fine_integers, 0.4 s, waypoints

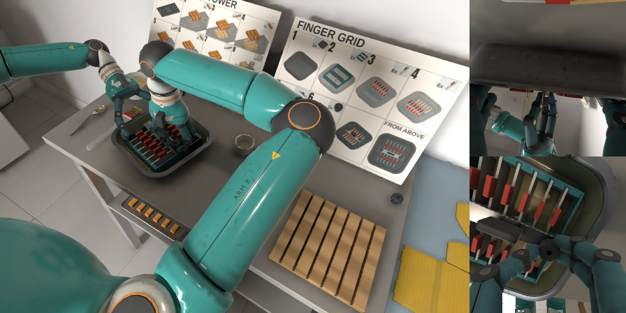R 477 -68 61, 1 1 -100, 1 -100 -1, 16, tips 0 -17 145, 12 15 146, -12 16 146. L 536 42 49, -41 -77 -48, 90 -44 -6, 126, tips 0 73 146, 12 -73 147, -12 -73 146. Camera 68 -328 594, 61 15 -78, 29 -96 4
47735,-6841,6116,-31351,-132,-116,1582,0,-1733,14461,1151,1527,14603,-1152,1591,14627,53608,4182,4917,19667,12819,-12115,12610,0,7340,14589,1152,-7280,14694,-1151,-7258,14633

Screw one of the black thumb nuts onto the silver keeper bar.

47732,-6856,6716,-31132,-3524,-23,2301,0,-2109,14466,1151,1879,14617,-1151,1945,14643,53619,4224,4449,19766,12723,-12072,12454,0,7101,14631,1152,-6878,14849,-1151,-7266,14632
